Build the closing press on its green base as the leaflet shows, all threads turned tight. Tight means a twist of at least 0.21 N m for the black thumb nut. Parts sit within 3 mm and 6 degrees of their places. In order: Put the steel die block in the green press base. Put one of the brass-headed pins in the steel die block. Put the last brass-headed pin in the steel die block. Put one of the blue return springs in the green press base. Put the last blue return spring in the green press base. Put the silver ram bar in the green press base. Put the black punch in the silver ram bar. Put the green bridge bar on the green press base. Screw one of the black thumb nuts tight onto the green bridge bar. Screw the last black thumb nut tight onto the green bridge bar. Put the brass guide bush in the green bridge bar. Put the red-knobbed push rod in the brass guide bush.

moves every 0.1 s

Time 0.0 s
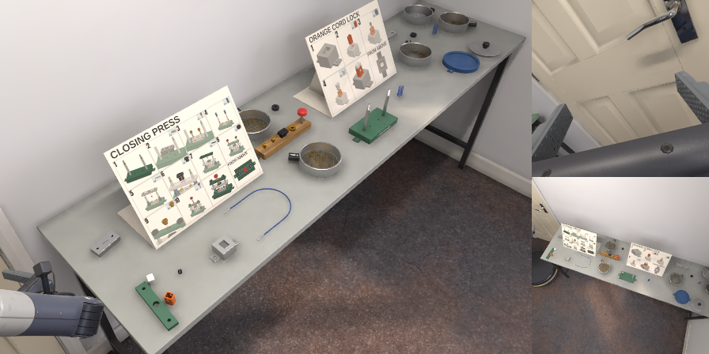C545 R350712389404507528529525592110e382633341

R500500500500500500460
R501502501500499498460
R502506502501496496460
R503512503502493492466
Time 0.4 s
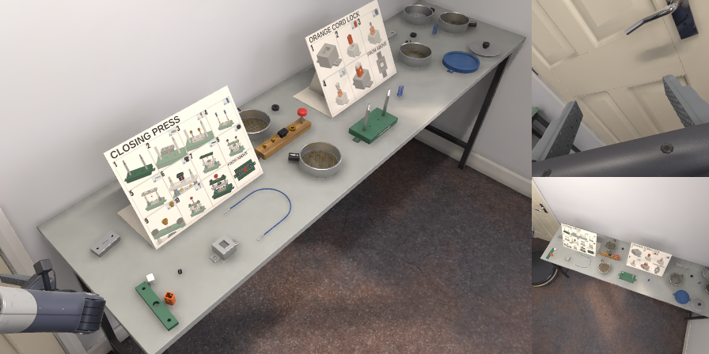C545 R351714389404511524526523594082e382633342

R505518506503490489500
R507521508504488487500
R509522509505487486500
R510522509505488486500
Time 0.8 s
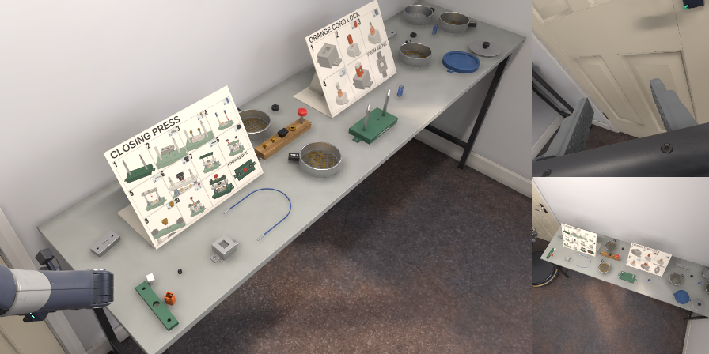C545 R354723393405529508512513598062e383636348

R510521510505488486500
R511520512505488486500
R512520513506488486500
R514520514506488486500
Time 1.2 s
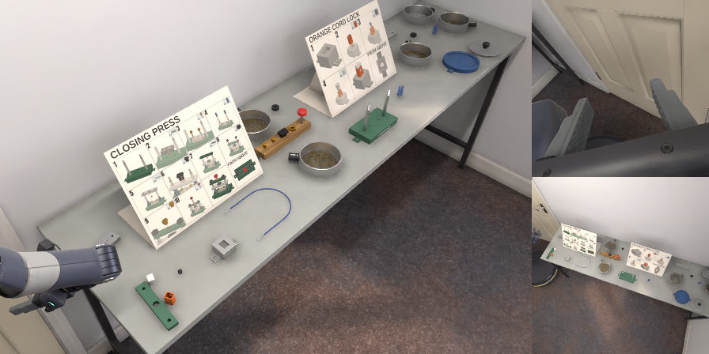C545 R359732398413548494495504600062e384638354

R514519516506488486500
R514518517507488486500
R515518519507488487500
R516517520507488487500
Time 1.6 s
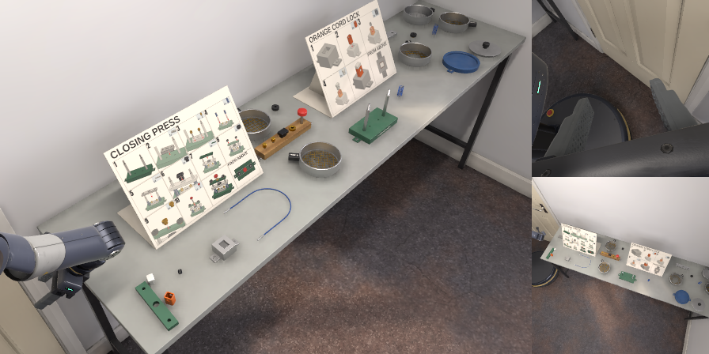C545 R366740406426566484477498597062e383641360

R515515521507488487500
R515514523508489487500
R515513524508488487500
R516512526508488487500
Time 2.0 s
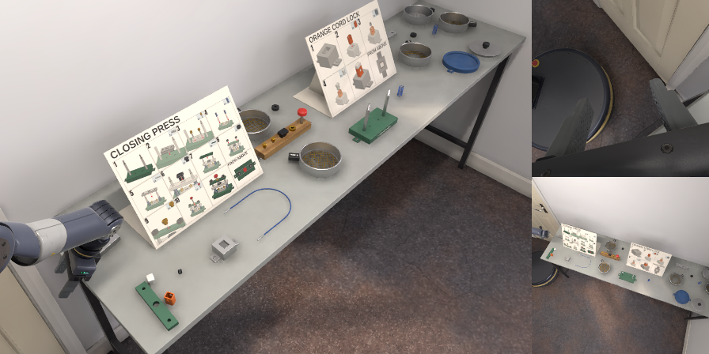C545 R372746417444581481459494591062e382644366

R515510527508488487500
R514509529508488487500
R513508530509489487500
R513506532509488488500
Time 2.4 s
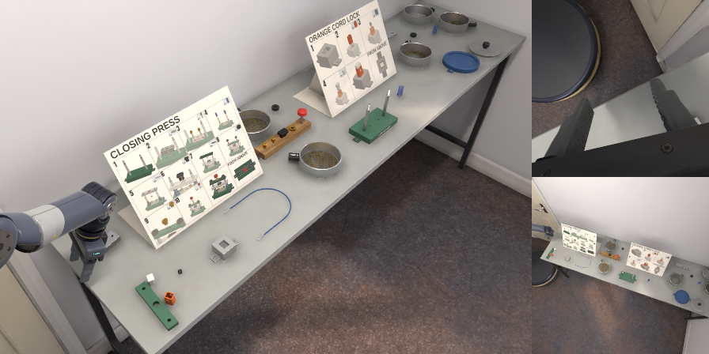C545 R379750430465592483442493581062e380648372

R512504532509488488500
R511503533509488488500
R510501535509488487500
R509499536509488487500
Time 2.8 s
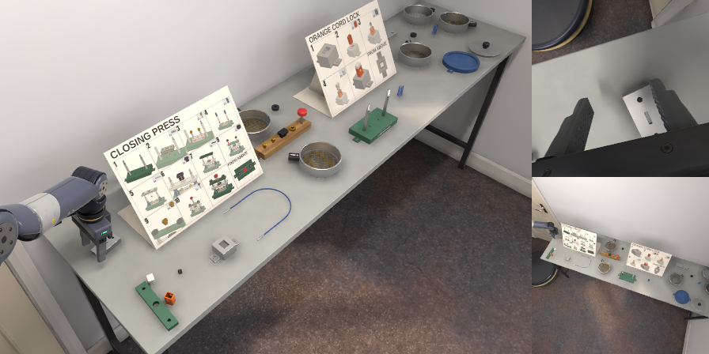C545 R383752445485598490427496568062e377651378

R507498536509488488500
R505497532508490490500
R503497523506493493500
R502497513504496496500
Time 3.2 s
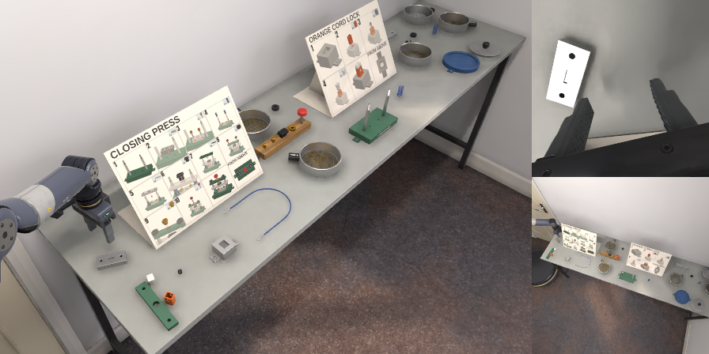C545 R386751457499600499418500558062e374655382

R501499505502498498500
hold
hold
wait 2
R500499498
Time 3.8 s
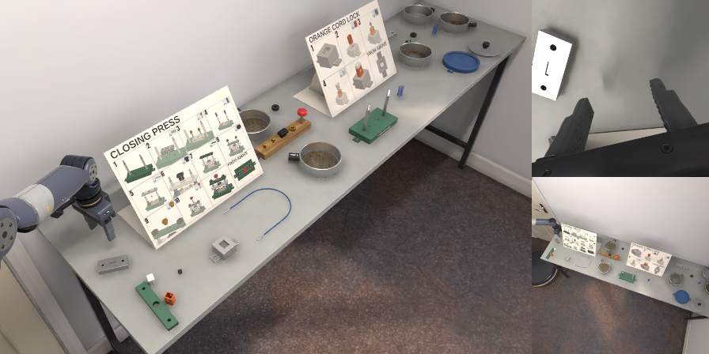C545 R386751458500600500418500557062e374655382

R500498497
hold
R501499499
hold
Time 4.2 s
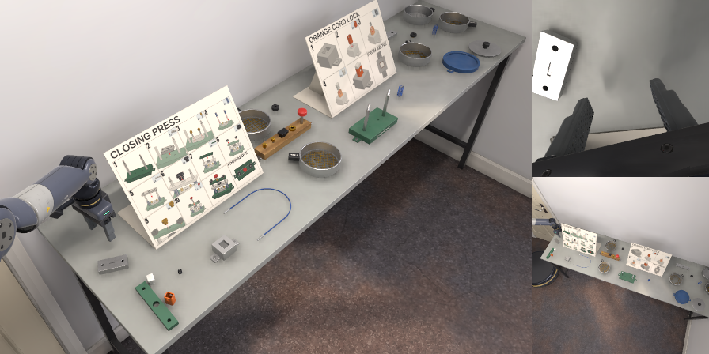C545 R386750458500600500418500557062e374655382

hold
R502499496500504500500
R504499492500508500500
R506499488501513500500
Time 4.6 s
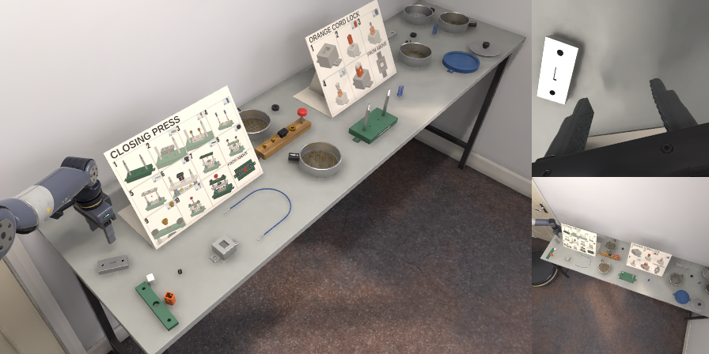C545 R387751456500600500423500564062e374654381

R507499485501516500500
R508499483500518500500
R509499483500519500500
R509499483500519500500
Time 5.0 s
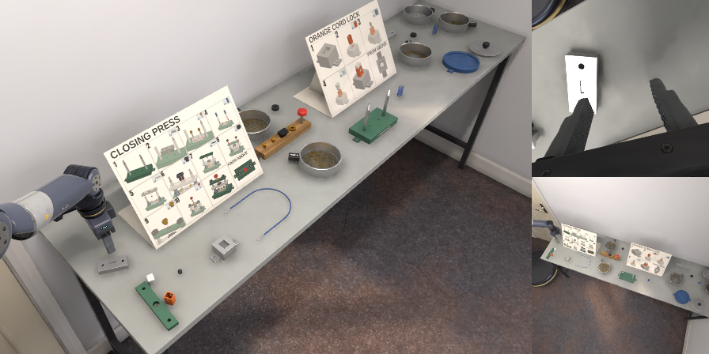C545 R390751449500600500443500582062e375650377

R509499483500518500500
R509500483500518500500
R508500484500517500500
R506499488500513500500
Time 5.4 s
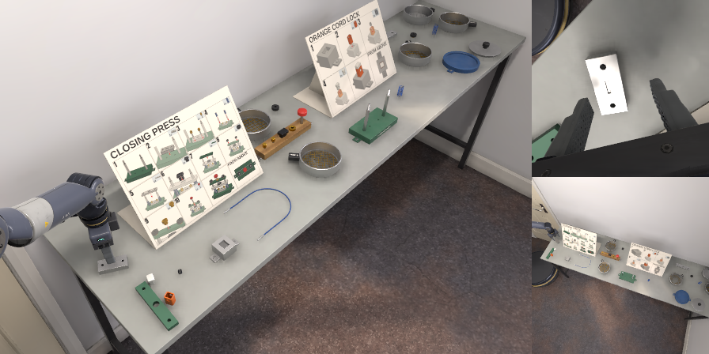C545 R394751442500600500467500594062e377647372

R505499491500509500500
R503499494500506500500
hold
hold
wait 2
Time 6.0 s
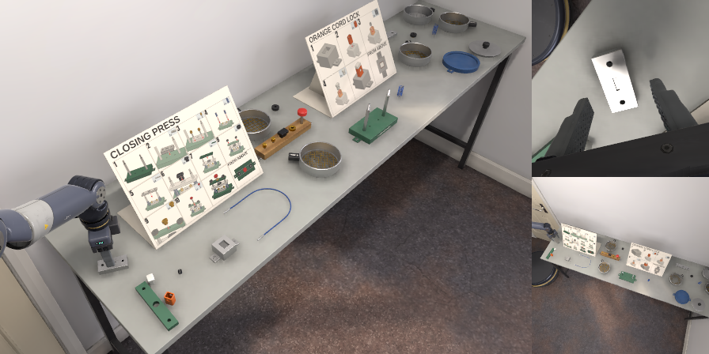C545 R395750440500600500473500596062e377646371

hold
R500500500
hold
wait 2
R500506497
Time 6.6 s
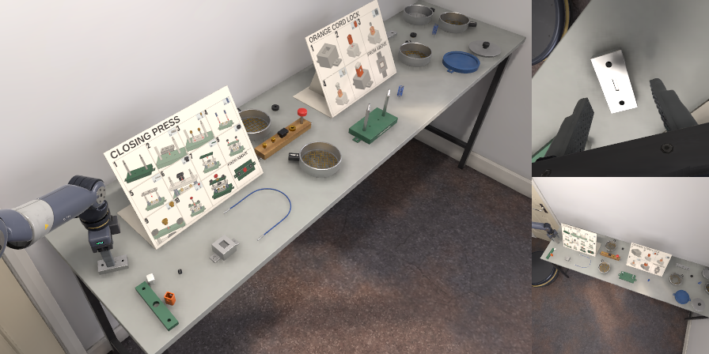C545 R395751441500600500473500596062e377646371

R500514496500501500500
R501518496
R501518497
R500516498
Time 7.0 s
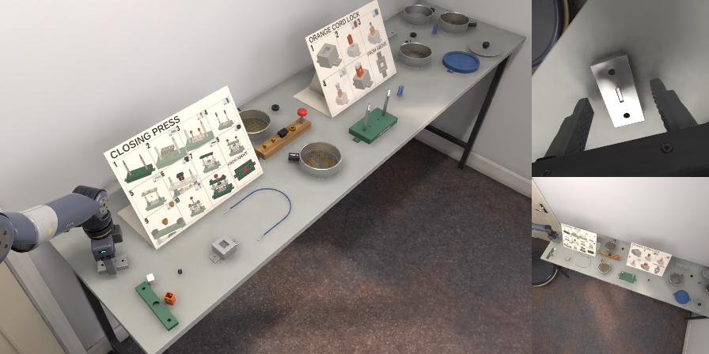C545 R395759439500600500474500597062e378648373

R500512499
R500507499
R500504499
hold
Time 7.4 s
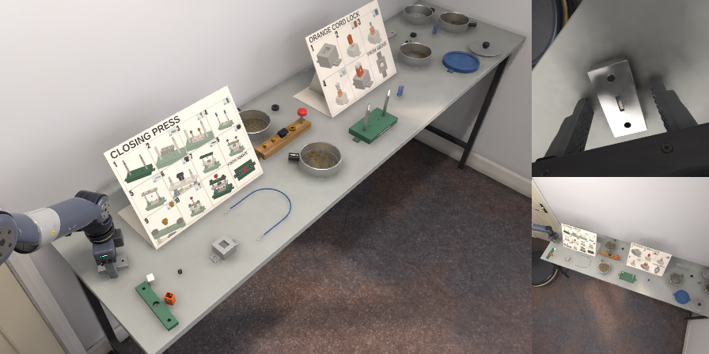C545 R395762439500600500474500597062e378650375

hold
hold
R500499499500500500460
R500499499500500500460
R500499500500500500460
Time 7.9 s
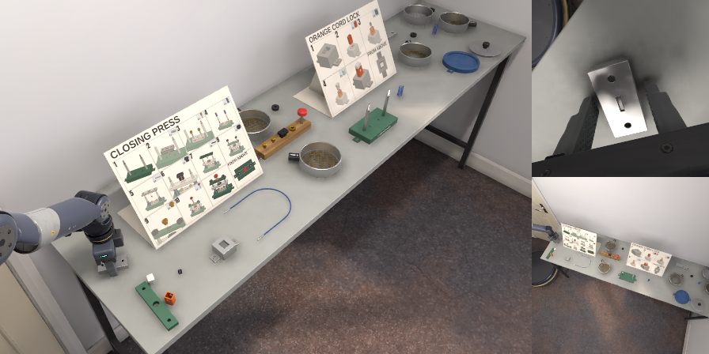C545 R395762439500600500474500597046e378650375

R500500500500500500460
R500500499500500500460
hold
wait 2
R500494499
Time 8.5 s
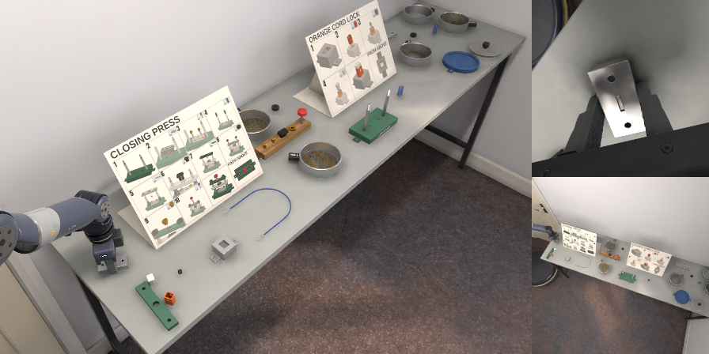C545 R395762439500600500474500597036e378650375

R500483499
R501468499502501499500
R501454496505502499500
R502447493509503498500
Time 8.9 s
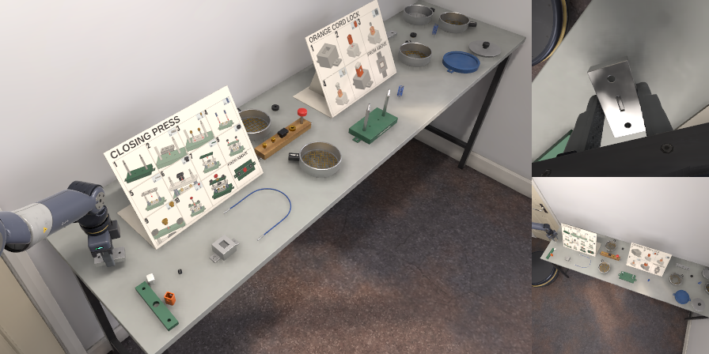C545 R395750439501600503476497597036e376644368

R503446490512505497500
R503448489514506497500
R503451488516506497500
R503458488514505497500
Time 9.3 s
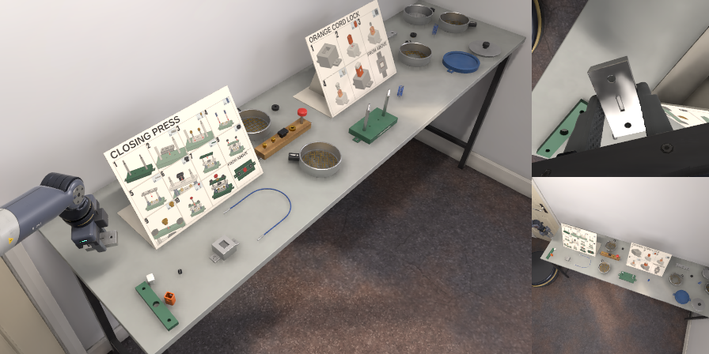C545 R396727434507597524483477596036e371633347

R502468491511504498500
R502479495507503499500
hold
R500497499
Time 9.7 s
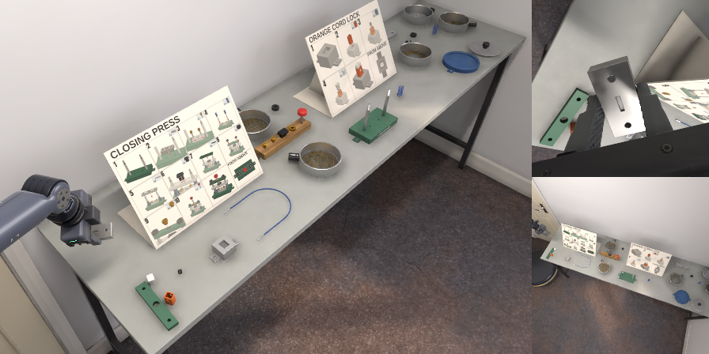C545 R397718432510594534487467594036e369630336

hold
R500499499501500500500
hold
hold
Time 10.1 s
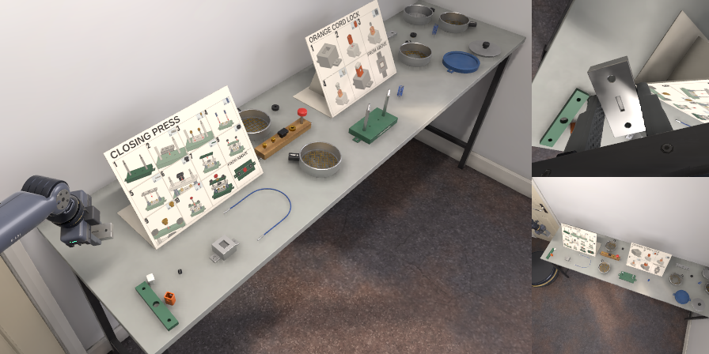C545 R397718432510593534487467593036e369630336

R500498500 B499498501
B498491503
B496482506
B493473509
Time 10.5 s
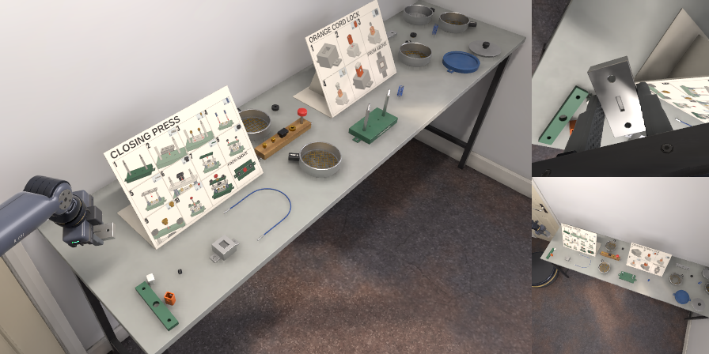C545 R399718431510593534486467593036e372630335

B490464511
B489456514
B488450516
B486444518
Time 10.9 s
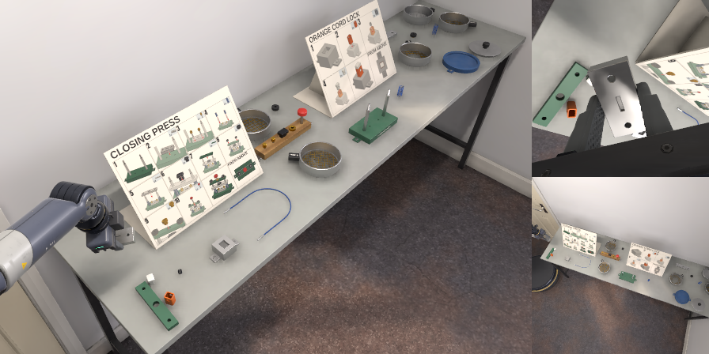C545 R412718427508593535482467593036e389630330

B485439520
B484436521
B484434522
B484434522
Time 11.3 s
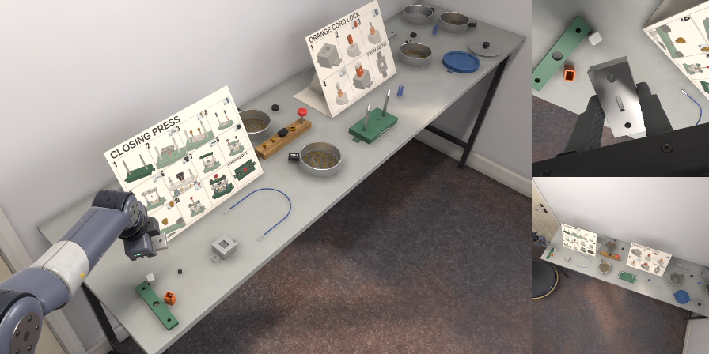C545 R432718423506593535476467591036e415630324

B485435521
B485437520
B485441519
B487447518
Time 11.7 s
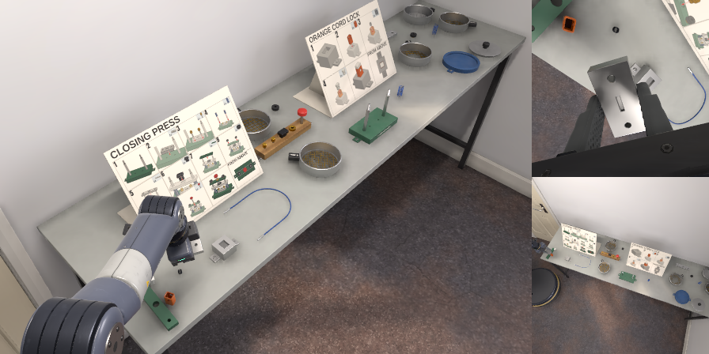C545 R452718419504593536470467590036e441630320

B489454516
B490460513
B491468510
B494476508
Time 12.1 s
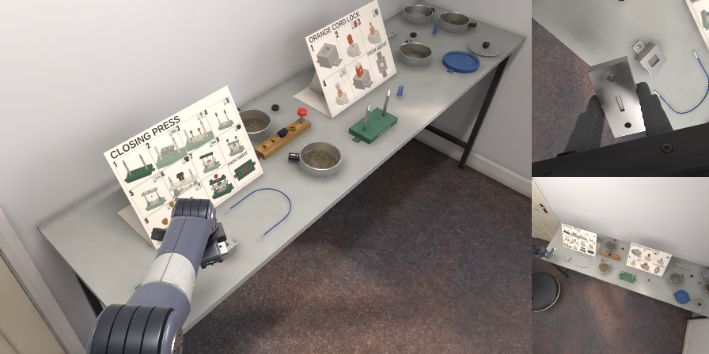C545 R465718418502593536467467588036e458630319

B497486505
hold
B501497501
B502494502
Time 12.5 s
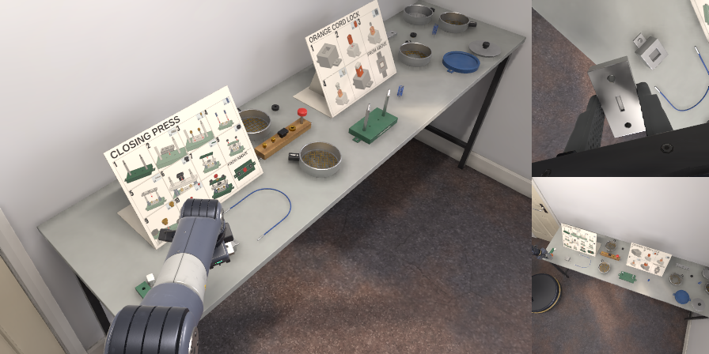C545 R467718418502593536466467588036e462630319

B503489503
B505485504
B506481506
B507477508
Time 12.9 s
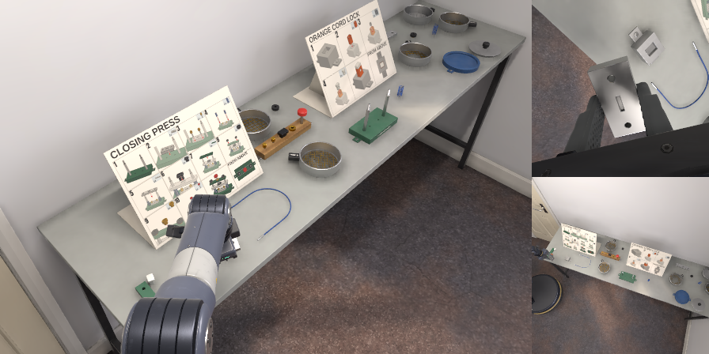C545 R471718421502593536465467588036e467630322

B509472509
B510469510
B511465511
B512461513
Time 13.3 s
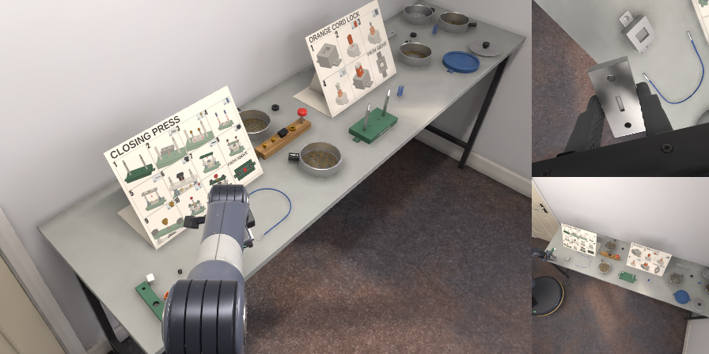C545 R480718428501593536462467586036e479630329

B514458514
B515455514
B516451516
B517448517
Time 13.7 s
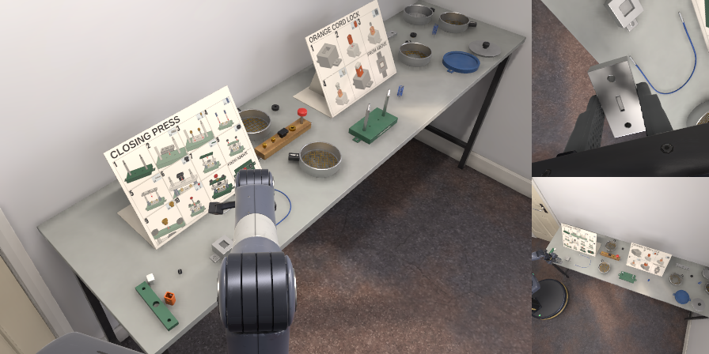C545 R491718439499593536458467585036e495630340

B518446518
B519442519
B519440519
B520438520
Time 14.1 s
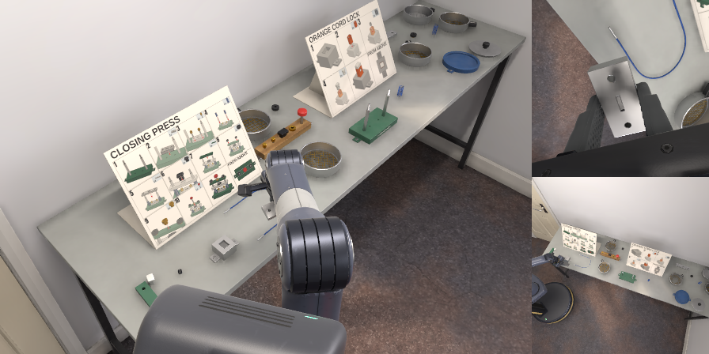C545 R506718453497593536454467582036e514630354

B521437521
B521435521
B522432522
B523431522
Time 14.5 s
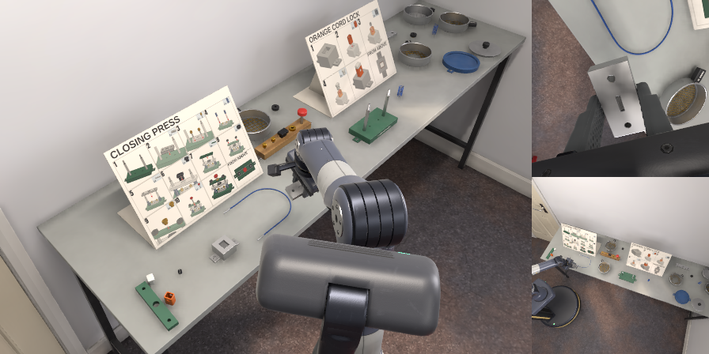C545 R521718471495593536448467579036e536630372

B523431522
B523430523
B523430523
B524428524
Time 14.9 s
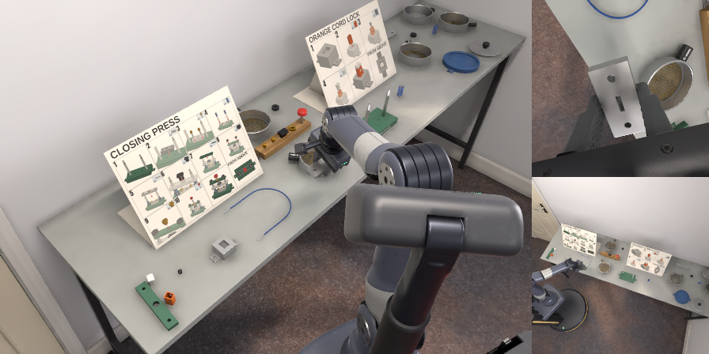C545 R536718490492593535443467575036e558630394

B524429523
B524429523
R501499500 B523430522
B523430523
